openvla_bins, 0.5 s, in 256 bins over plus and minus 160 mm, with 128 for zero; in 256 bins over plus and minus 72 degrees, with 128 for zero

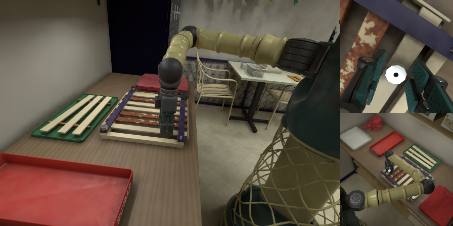R -16 56 723, -8 87 49, 15 50 -85, 40. Base. Camera 457, 8 -87 -49

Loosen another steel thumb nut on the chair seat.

108 107 114 126 147 139 104 128 128 128
